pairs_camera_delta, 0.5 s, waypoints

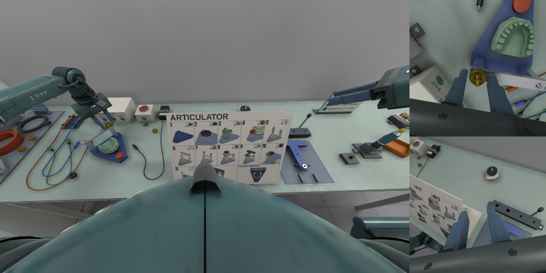R 353 -102 362, -46 2 89, 76 -51 40, 30. L -431 -59 600, 0 62 79, -64 60 -47, 32. Base. Head 0 52. Camera 540, 0 -62 -79

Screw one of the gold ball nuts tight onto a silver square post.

R: position x=+0 y=+0 z=+0 | L: position x=+0 y=+0 z=+0 rotation rx=+0.1 ry=-39.9 rz=-50.3
